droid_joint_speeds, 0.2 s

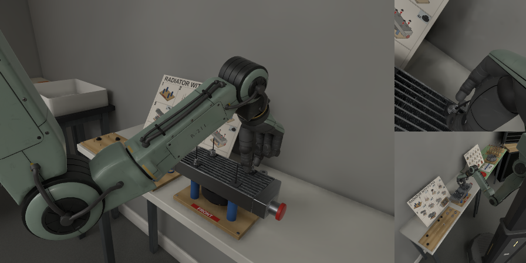R joints -31 11 112 12 -88 -16, 500 327 131, 0 0 -100, 63 78 0, 12, tips 20 34 149, 21 79 150, 8 52 88, -14 48 79. Torso joints 735. Base. Camera 384 -228 445, -5 92 -39, 100 7 4

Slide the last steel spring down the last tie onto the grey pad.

[-0.02, 0.12, 0.20, -0.01, -0.31, 0.08, 0.89, 0.000, 0.000, 0.000, 0.000, 0.000, 0.000, 0.000, 0.000, 0.000, 0.000, 0.000, 0.000, 0.000, 0.000, 0.000, 0.00]
